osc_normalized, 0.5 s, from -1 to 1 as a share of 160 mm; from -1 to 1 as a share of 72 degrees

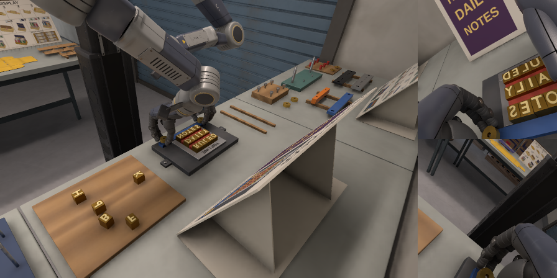R 313 -86 891, -9 -1 -100, -99 -10 9, 18, tips 15 28 125, 24 59 125, 7 62 126, -10 41 66, -21 39 60. L 314 73 891, 8 2 -100, -96 -28 -8, 18, tips 15 -29 125, 24 -62 126, 6 -63 126, -10 -41 66, -21 -39 59. Base. Camera 771 -430 1305, -51 62 -59, 75 66 5

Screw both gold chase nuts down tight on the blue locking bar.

[-0.014, 0.004, -0.002, -0.004, 0.000, -0.683, 0.99, 0.005, 0.082, -0.017, -0.006, -0.015, -0.006, -0.003, -0.030, -0.011, -0.001, 0.002, -0.015, 0.001, 0.001, -0.017, 0.011, 0.000, -0.003, 0.001, -0.005, -0.691, 0.98, 0.002, -0.048, -0.017, -0.003, 0.016, -0.009, 0.000, 0.014, -0.011, 0.000, 0.000, -0.033, 0.004, -0.001, -0.022, 0.000, 0.000, 0.000]
